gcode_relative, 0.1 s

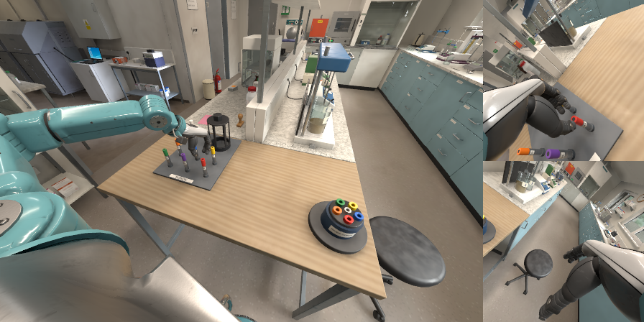R 415 -419 315, 0 0 -100, 100 0 0, 96, tips 15 -12 123, 21 106 124, 4 106 125. L 430 433 133, 0 0 -100, -100 1 0, 24, tips 15 -27 125, 24 -67 125, 6 -67 125. Base. Head 34 42. Camera 123 47 515, 62 42 -67, 56 -83 0

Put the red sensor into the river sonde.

T2 G91 G1 X-0.1 Y0.2 Z-2.6
